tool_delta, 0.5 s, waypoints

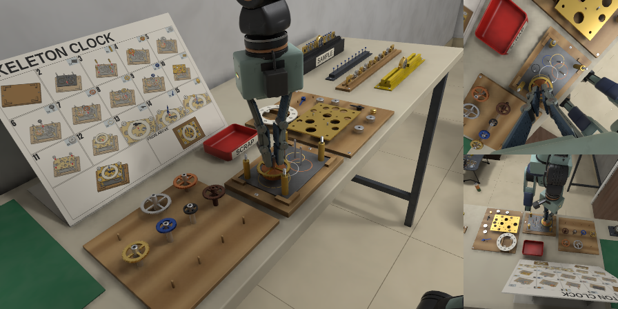R 38 335 521, 1 100 0, 98 -1 19, 8. Base. Camera 396, -6 53 84, 99 11 0

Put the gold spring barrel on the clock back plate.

R500500511500500500497
